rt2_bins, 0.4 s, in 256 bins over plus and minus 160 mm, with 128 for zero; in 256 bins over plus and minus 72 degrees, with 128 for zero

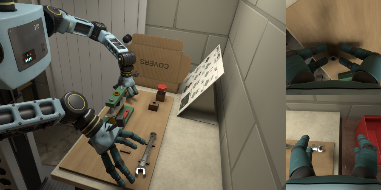R 530 -288 992, 76 -9 -65, -12 -99 0, 112, tips 19 -66 131, 19 66 131, -19 66 131, -19 -66 131. L 428 231 861, 0 0 -100, 82 -57 0, 26, tips 19 21 109, 19 -21 109, -19 -20 109, -19 21 109. Base. Camera 563 -669 1443, -4 85 -52, 99 9 7

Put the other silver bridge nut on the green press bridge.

0 128 128 128 128 128 128 0 128 128 128 128 128 128 128 128 128 128 128 128 128 128 125 128 128 128 195 128 128 128 128 128 128 128 128 128 128 128 128 128 128 128
